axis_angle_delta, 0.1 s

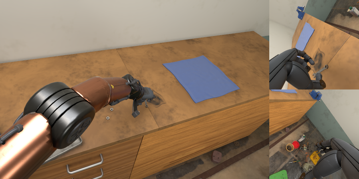R 600 55 206, 0 1 -100, 100 0 0, 81, tips 13 -10 103, 18 89 104, 3 90 105, -11 90 102. L 611 519 62, 7 23 -97, -99 -8 -9, 15, tips 14 -20 91, 14 -59 92, 5 -36 62, -9 -34 55. Camera 309 97 685, 34 59 -73, 92 -38 13

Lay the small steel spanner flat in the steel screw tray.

right position: 0.0 0.0 0.0
left position: 1.9 0.3 -0.5; rotation: 0.61 -0.01 -0.79 8.5; gripper: 1.5; thumb: 0.0 0.0 -0.1; index: 0.0 0.0 0.0; middle: 0.0 0.0 0.0; ring: 0.0 0.0 0.0
